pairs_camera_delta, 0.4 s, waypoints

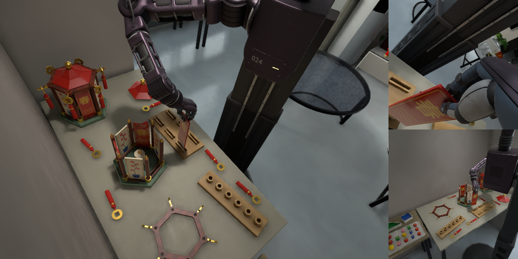R -32 -42 873, -3 72 69, 88 -31 36, 1, tips 13 31 104, 20 45 106, 5 45 106, -8 35 47, -18 35 43. Base. Camera 910, 12 -61 -78

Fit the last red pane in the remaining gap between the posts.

position x=-22 y=+35 z=-28 rotation rx=-2.3 ry=+11.5 rz=+14.1 grip=-1 thumb thumb_x=+1 thumb_y=+10 thumb_z=-4 index index_x=-1 index_y=-6 index_z=-2 middle middle_x=+1 middle_y=-4 middle_z=-3 ring ring_x=-1 ring_y=+1 ring_z=+0 little little_x=+0 little_y=-1 little_z=+1 | base forward=+0 left=+0 turn_left=+0.0
